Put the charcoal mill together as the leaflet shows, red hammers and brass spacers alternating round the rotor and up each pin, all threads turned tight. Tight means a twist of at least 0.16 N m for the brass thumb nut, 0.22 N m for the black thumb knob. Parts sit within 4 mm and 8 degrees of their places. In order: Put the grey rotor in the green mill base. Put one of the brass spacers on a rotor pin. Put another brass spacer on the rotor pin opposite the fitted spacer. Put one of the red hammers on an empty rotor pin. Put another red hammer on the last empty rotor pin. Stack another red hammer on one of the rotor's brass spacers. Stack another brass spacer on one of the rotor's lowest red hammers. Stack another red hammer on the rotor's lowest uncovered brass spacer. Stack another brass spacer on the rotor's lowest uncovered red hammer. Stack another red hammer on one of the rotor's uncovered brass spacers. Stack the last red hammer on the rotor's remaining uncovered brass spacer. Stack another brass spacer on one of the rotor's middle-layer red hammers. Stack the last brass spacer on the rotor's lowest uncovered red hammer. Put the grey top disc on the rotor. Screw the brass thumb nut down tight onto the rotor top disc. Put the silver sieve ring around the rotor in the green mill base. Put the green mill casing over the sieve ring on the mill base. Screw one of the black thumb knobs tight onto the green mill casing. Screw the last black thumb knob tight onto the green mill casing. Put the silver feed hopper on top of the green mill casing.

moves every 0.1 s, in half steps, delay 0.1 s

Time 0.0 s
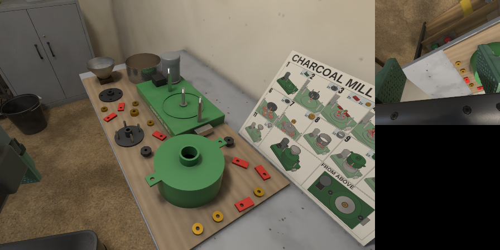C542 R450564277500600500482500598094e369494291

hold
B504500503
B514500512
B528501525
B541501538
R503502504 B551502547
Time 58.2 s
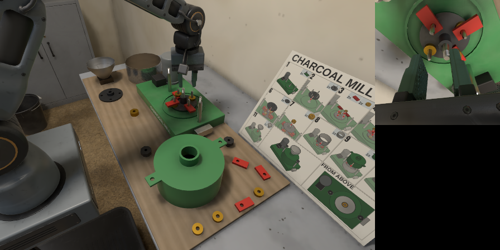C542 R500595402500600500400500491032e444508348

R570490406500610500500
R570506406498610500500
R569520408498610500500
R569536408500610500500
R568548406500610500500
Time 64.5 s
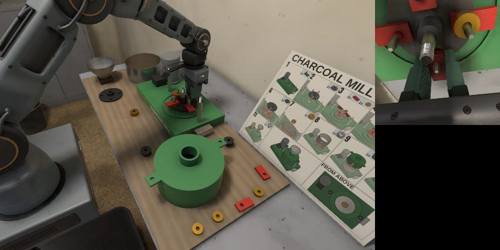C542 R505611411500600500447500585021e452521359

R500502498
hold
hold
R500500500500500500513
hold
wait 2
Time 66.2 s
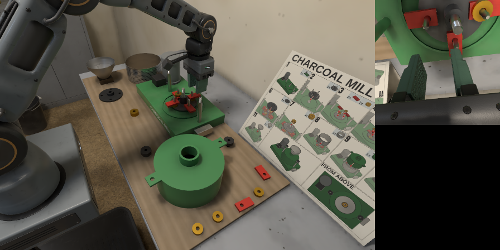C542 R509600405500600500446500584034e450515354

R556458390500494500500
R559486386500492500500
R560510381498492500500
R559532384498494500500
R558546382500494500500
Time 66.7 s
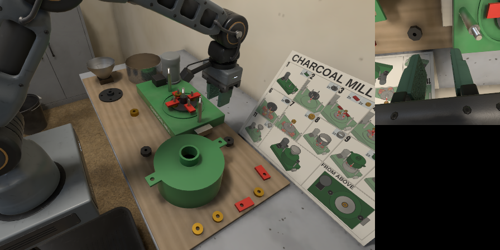C542 R524593373500600500441500581034e452510340

R559552384500494500500
R559554386498494500500
R558558390498494498500
R554566390500494498500
R551566399500494498500
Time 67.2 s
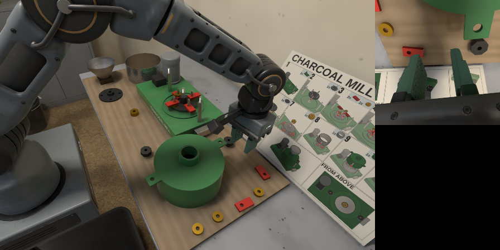C542 R539607343500600500437500577034e464517330

R547564410500494500500
R536550434
R523534456498498498500
R511516480
hold
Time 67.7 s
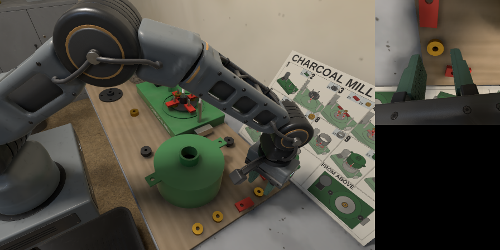C542 R548619325499600500434499575034e474528321

R500500500
hold
R500502500
R500510502
R500522502
R500534500
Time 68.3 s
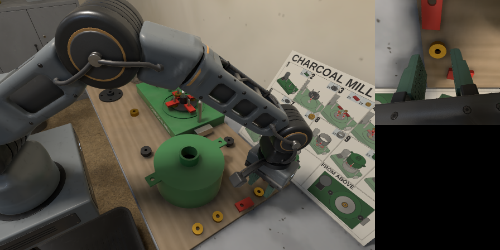C542 R548621325500600500434500575034e474528321

R500538500
R500530500
R500516500
R500506500
hold
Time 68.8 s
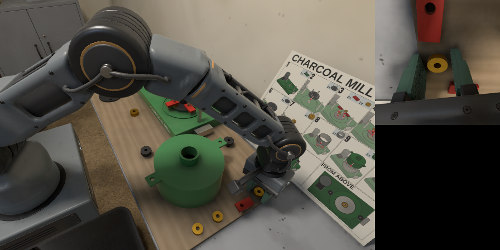C542 R548628325500600500434500575034e476532321

hold
R500500500
R500500500502500500465
hold
R500500500500500500500
hold
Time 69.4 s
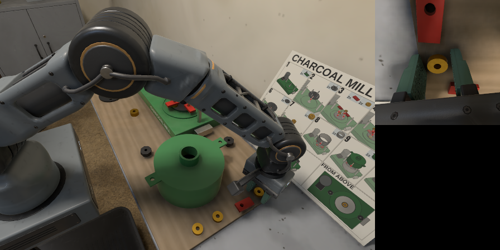C542 R548628325500600500434500575034e477532321

hold
hold
R500498500
R498490500
R497480505500498500500
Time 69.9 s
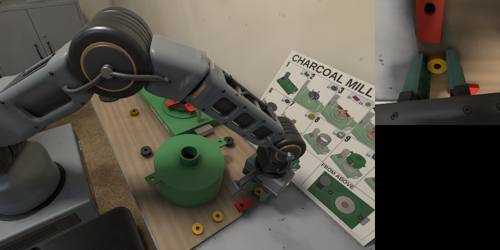C542 R548628325500600500434500575024e477532321

R488460516500490500500
R479444532500482500500
R466428552500472500500
R456424570500462502500
R448424583500454502500
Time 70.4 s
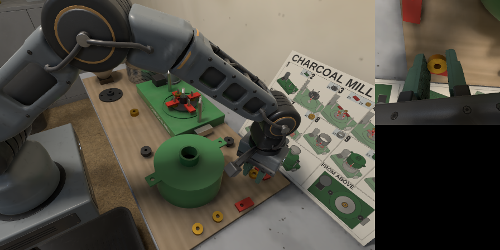C542 R543615333501600500423500564024e471524324

R443428588500452502500
R439434592500450500500
R438442595500448500500
R434448599500444502500
R435452601500444502500
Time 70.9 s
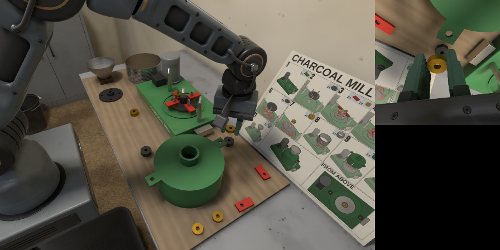C542 R529599354501600500404501529024e456511332

R435458601500444502500
R433466604500444500500
R435486601500444500500
R436506599502446502500
R443530590502450502500
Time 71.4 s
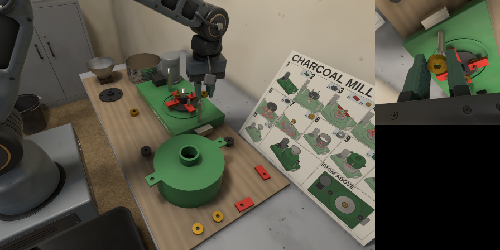C542 R511590383500600500404500474024e446506340

R453544576500458500500
R466544554500470500500
R481532531502482500500
R492516511
R499506504
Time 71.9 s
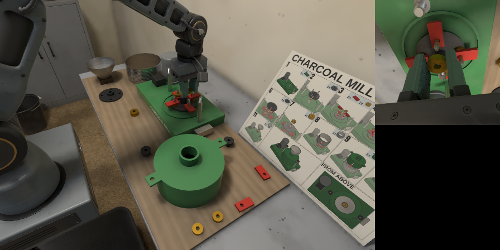C542 R501599398500600500415500447024e444509348

hold
hold
R500512500
R500524500
R500536500
R502540500
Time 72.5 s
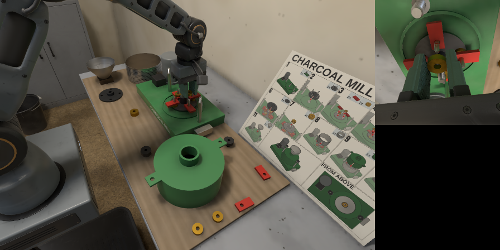C542 R501601398500600500415500447024e445510349

R502542500
R500542500
R500532500
R500520500
hold
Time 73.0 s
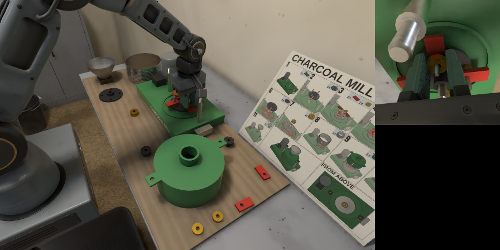C542 R501612398500600500415500447024e449513352

hold
hold
R500502500500500500510
R500502500500500500508
hold
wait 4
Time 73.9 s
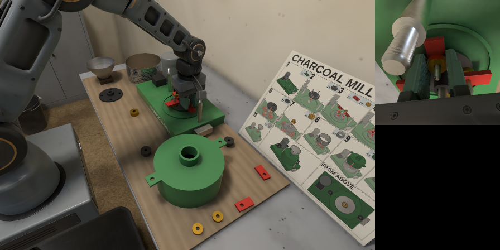C542 R502613398500600500415500447024e449514352

R500500500
R500492500
R502480498
R509458491
R519428481
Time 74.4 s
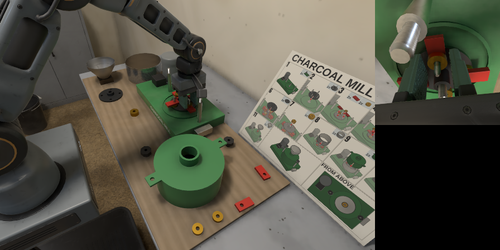C542 R502610398500600500415500447032e448513352

R531408465500502500500
R545404449498504500500
R561426434498506500500
R575460422500506500500
R581502412500506502500
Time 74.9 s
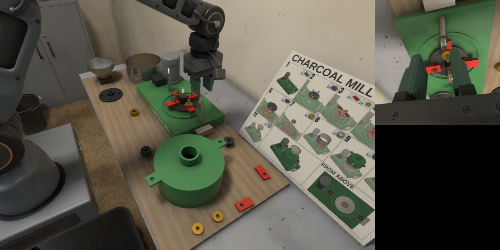C542 R513590386500600500413500450032e446507343

R585536408500508500500
R583560410498508500500
R583570410498508500500
R581574412500506498500
R581574412500506498500
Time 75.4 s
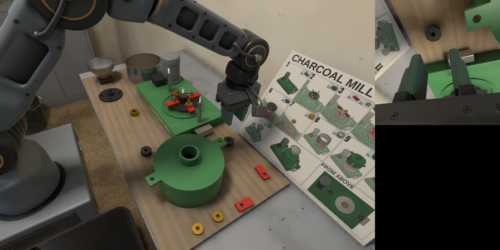C542 R532599364499600500411499455032e460515337

R580574415500506498500
R576570419500506498500
R562558432500506498500
R545542451
R526524474
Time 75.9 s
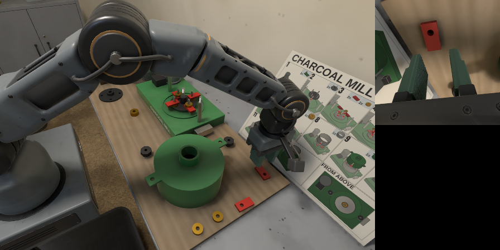C542 R553618342499600500408500460032e475532329

R511510490
R502502500
R500502502500502500500
hold
hold
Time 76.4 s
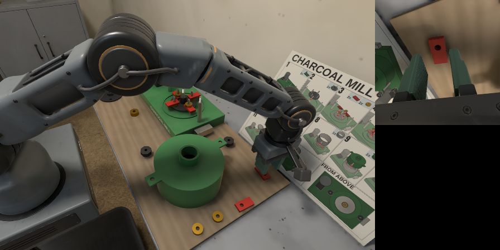C542 R555620339500600500408500461032e478536328

R498510500
R498522500
R498536500498502500500
R498538500
R498530500
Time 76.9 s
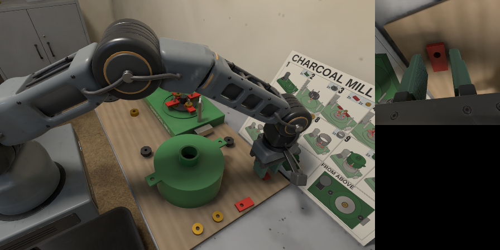C542 R555625339500600500407500462032e479538328

R500518500
hold
R500502500
hold
R500500500
R500500500500500500468
hold
R500500500
hold
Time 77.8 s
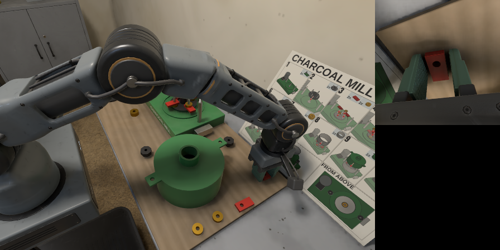C542 R555629339500600500407500462032e480540328

hold
hold
R500498500
R498490502
R495476505
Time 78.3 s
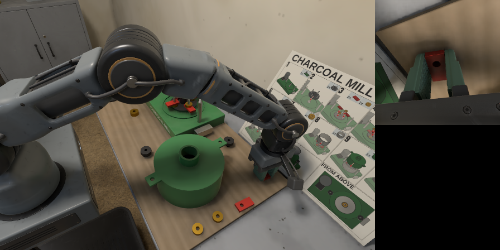C542 R555629339500600499407500462021e480540328

R485458519
R469442535500498500500
R450432558500496500500
R435428575500494500500
R428430586
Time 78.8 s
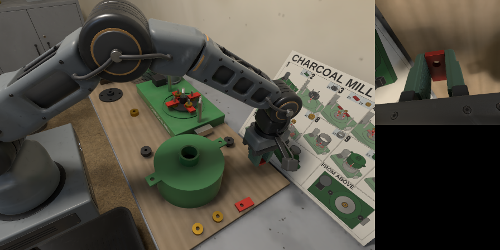C542 R549617347500600500408500461021e474530331

R425430589500496502500
R423430589502494502500
R423430589502494502500
R423434591500494502500
R421444593500494502500
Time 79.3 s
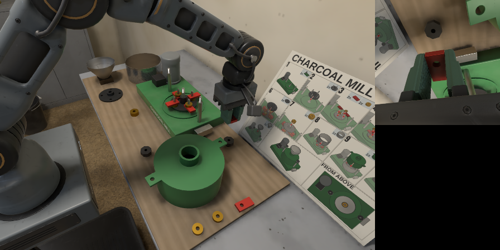C542 R531601367501600500410501457021e458514339

R420466595500494502500
R416486600500494500500
R416510600500494500500
R416524600500494500500
R419532594502494502500
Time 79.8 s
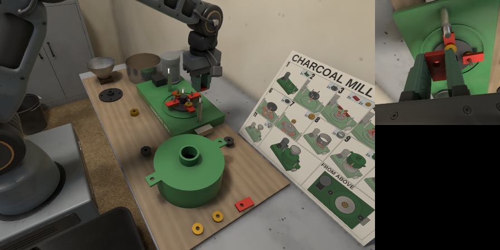C542 R511591392500600500412500452021e446509347

R428534586502494502500
R445528565
R466518542500496500500
R483508519
hold
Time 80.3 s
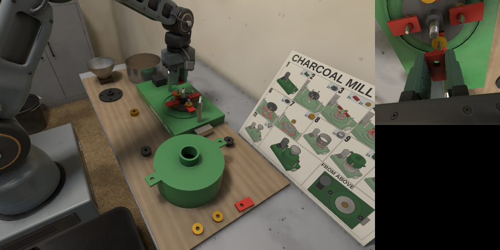C542 R493599413500600500414500448021e442512356

hold
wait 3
R502500500
hold
hold
hold
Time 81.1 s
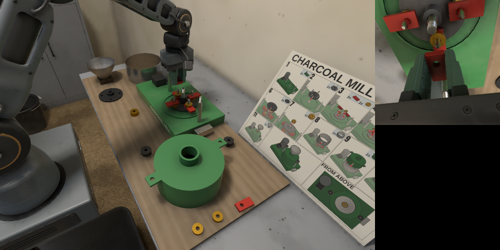C542 R492599414500600500415500447021e442512356

R500510498
R500520498500502500500
R500532498
R500536498
R500538500
R500532500
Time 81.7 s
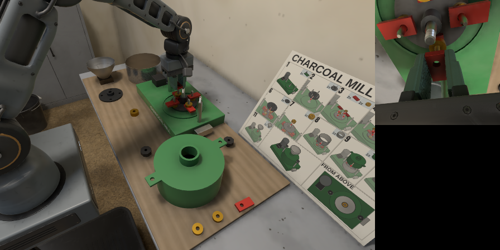C542 R492605414500600500414500448021e443514358

R500524500
R500516500
hold
hold
hold
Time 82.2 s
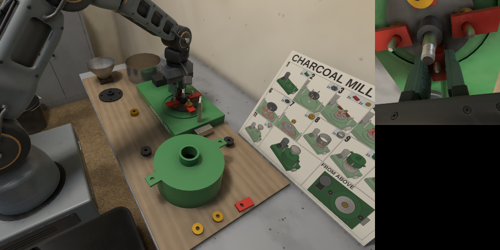C542 R492611414500600500414500448021e445516359

R500500500500500500510
hold
hold
hold
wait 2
R500494498
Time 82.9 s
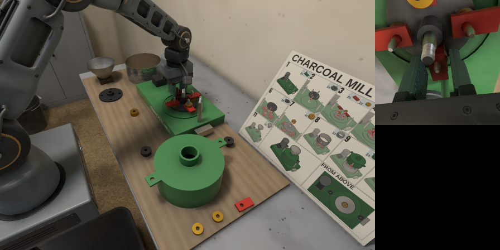C542 R492611414500600500414500448031e445516359

R501482496500502500500
R506462487500506500500
R514442472500514500500
R524432446500526500500
R536434419500538500500
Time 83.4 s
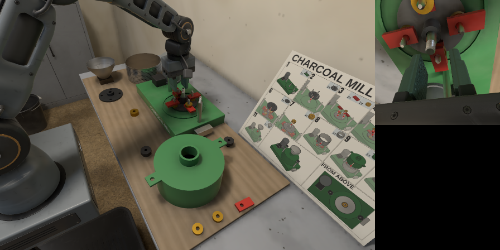C542 R494602410500600500411500455031e443512356

R547446398500548500500
R551460387500554502500
R554478380500558502500
R556496378498560500500
R556512380498558500500
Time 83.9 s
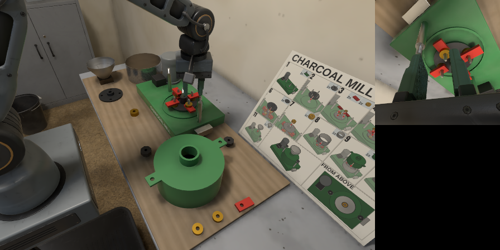C542 R505591385500600501400500494031e442504341

R556522380498558500500
R556530378500560500500
R554532378500558498500
R556534378498558500500
R558532378498558500500
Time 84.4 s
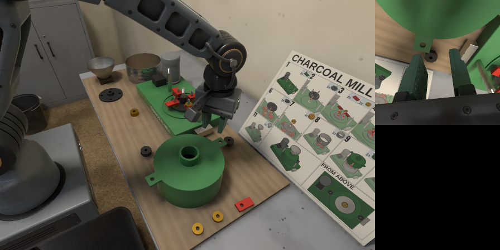C542 R519597354500600501411499545031e448505330

R557538382498558500500
R552544389498554498500
R546558404498548498500
R538576419500540500500
R528576443500528500500
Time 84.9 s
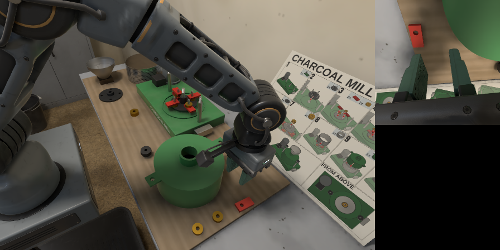C542 R533609322500600500446500584031e460512320

R519560465500516498500
R509536482498508498500
hold
hold
hold
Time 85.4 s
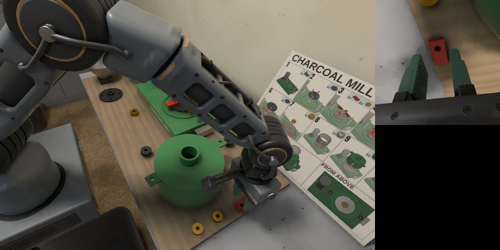C542 R536620315500600500456500590031e468520316

hold
R500512502
R502522502
R502534502
R502538502
R500532502
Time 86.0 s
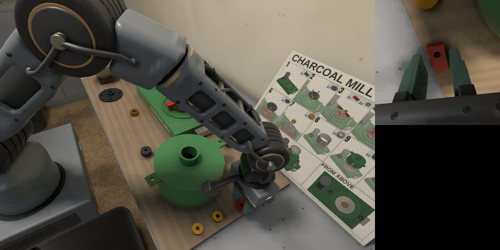C542 R536625316500600500456500590031e469522317

R500518502
hold
R500502500
hold
hold
R500498500502500500468
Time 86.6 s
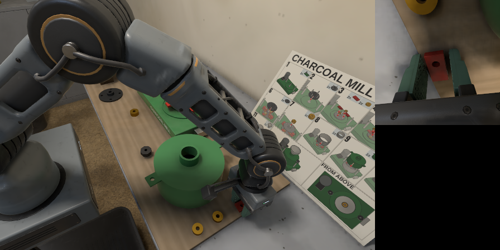C542 R536629316500600500456500590031e471524317

hold
hold
hold
hold
hold
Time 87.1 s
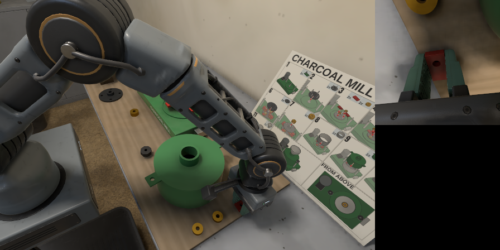C542 R536629316500600501456499590022e471524317

hold
R500490502498502500500
R499474504
R494446515500508500500
R488422526502514500500
R480406544500522500500
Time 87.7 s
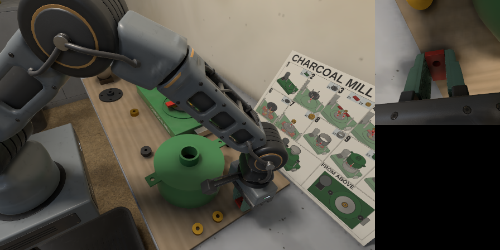C542 R536623317500600500458500591021e469521317

R473404559500532500500
R464416581500542500500
R459434598500552502500
R452452609500558502500
R451460613502560502500
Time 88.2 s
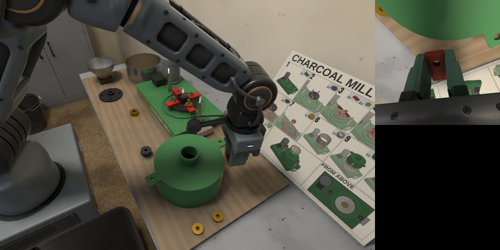C542 R530603332501600500484500599021e455509324

R449462617502562500500
R450464619502562500500
R448468619502562502500
R449472617502562502500
R449486617500562502500
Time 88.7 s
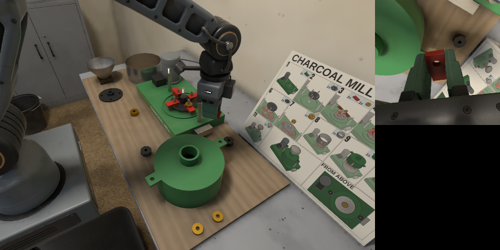C542 R517592362501600500538500593021e445504334

R451504617500562500500
R457528604502554500500
R465544584502544500500
R476546556502530502500
R487538534502518500500
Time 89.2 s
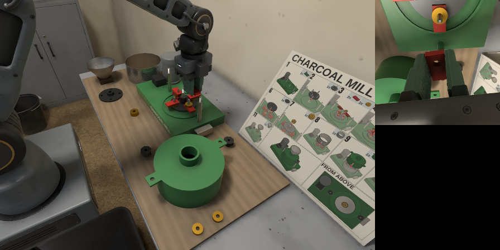C542 R505593390500600500579500562021e444507345

R496522515502508500500
hold
R500500500
hold
R500502498
R502510498
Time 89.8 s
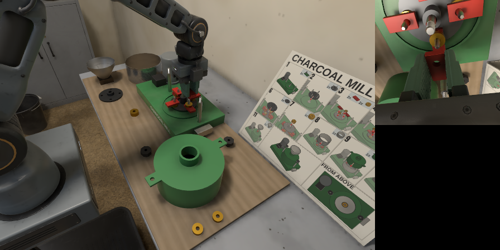C542 R502599397500600501586499552021e445509348

R502520498498498500500
R502532500500496500500
R500538502
R500538500
R500532500
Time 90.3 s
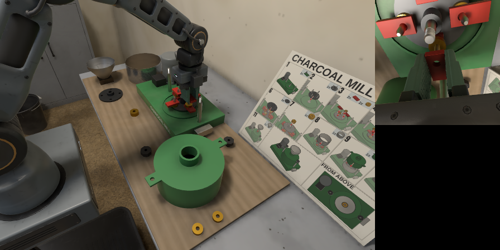C542 R502606396500600501585500553021e447511349

R500524500
R500514500
R500506500
hold
hold
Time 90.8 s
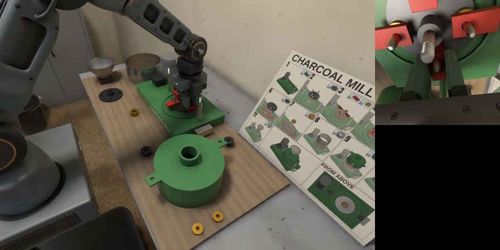C542 R502611397500600501585500553021e449513351

R500502500500500500513
hold
hold
hold
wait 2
R500492498
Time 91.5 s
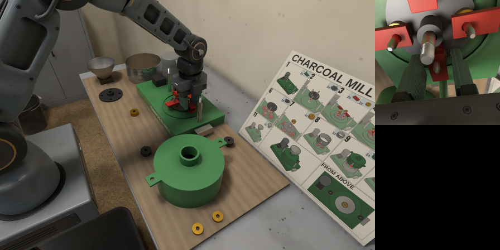C542 R502611397500600501585500553034e449513351

R500482498
R500460490500494500500
R503434479498486500500
R503416457498474500500
R503414431500458500500
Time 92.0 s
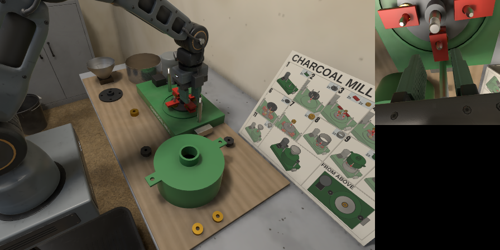C542 R503603394500600500582500557034e446509348

R503430404500442500500
R504458384500428500500
R508486369498418500500
R509508363498416500500
R509518361498414500500
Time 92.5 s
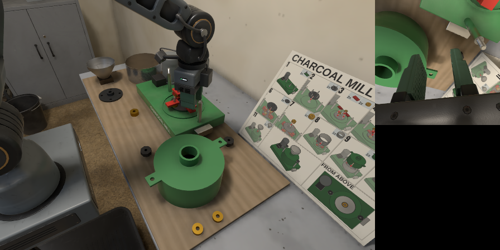C542 R504589366500600501534499594034e437500333

R506522359498412500500
R506522359498414500500
R506524359498414498500
R509530361498414498500
R508538367498418500500
